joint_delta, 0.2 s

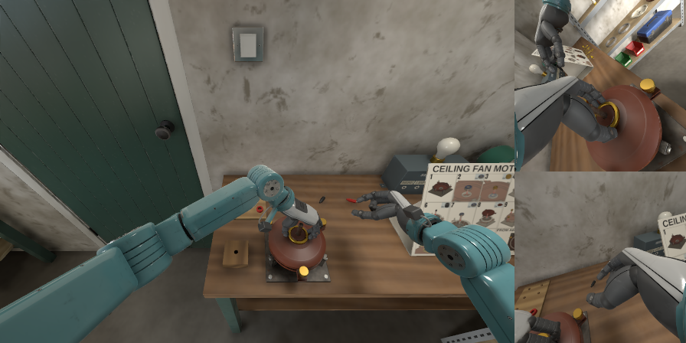R joints -7 37 6 130 31 -55 74, 461 -276 202, 43 63 -65, 82 -57 0, 20, tips 15 22 124, 15 72 125, 6 44 74. L joints 55 0 -62 74 62 -68 -33, 431 -122 114, 0 0 -100, 1 100 0, 53, tips 15 -11 124, 24 -79 126, 6 -79 125. Torso joints 350. Base. Head 0 43. Camera 137 0 631, 73 0 -68, 0 -100 0

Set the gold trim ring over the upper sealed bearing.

R500500500500500500500501t500500500i500500500m500500500 L502501501504500496504502t500502500i500499500m500499500 B500500500 E500500
